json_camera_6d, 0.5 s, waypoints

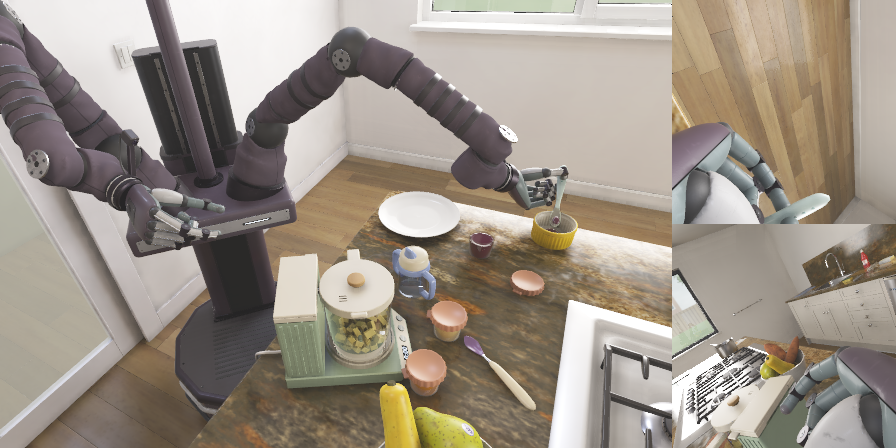R -207 -6 719, 93 21 30, 16 49 -85, 47, tips 15 -2 140, 15 85 141, 7 35 80, -9 32 70, -22 32 63. L 532 -101 959, 98 -9 -16, -18 -48 -86, 0, tips 18 -33 121, 17 -49 123, 7 -37 65, -10 -37 57, -23 -35 52. Camera 627, -7 -81 -59
{"right": {"position": [-0.207, -0.006, 0.719], "rotation": [0.329, -0.843, -0.425, 0.163, 0.494, -0.854], "gripper": 0.047, "thumb": [0.015, -0.002, 0.140], "index": [0.015, 0.085, 0.141], "middle": [0.007, 0.035, 0.080], "ring": [-0.009, 0.032, 0.070], "little": [-0.022, 0.032, 0.063]}, "left": {"position": [0.532, -0.101, 0.959], "rotation": [0.002, -0.875, 0.485, -0.182, -0.477, -0.860], "gripper": 0.000, "thumb": [0.018, -0.033, 0.121], "index": [0.017, -0.049, 0.123], "middle": [0.007, -0.037, 0.065], "ring": [-0.010, -0.037, 0.057], "little": [-0.023, -0.035, 0.052]}}

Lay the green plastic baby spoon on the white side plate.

{"right": {"position": [-0.207, -0.006, 0.719], "rotation": [0.340, -0.842, -0.418, 0.171, 0.492, -0.853], "gripper": 0.047, "thumb": [0.015, -0.002, 0.140], "index": [0.015, 0.086, 0.141], "middle": [0.007, 0.035, 0.080], "ring": [-0.009, 0.032, 0.070], "little": [-0.022, 0.032, 0.062]}, "left": {"position": [0.525, -0.108, 0.937], "rotation": [-0.105, -0.979, 0.173, -0.282, -0.138, -0.949], "gripper": 0.000, "thumb": [0.019, -0.044, 0.117], "index": [0.020, -0.037, 0.115], "middle": [0.007, -0.037, 0.066], "ring": [-0.009, -0.036, 0.059], "little": [-0.023, -0.035, 0.052]}}
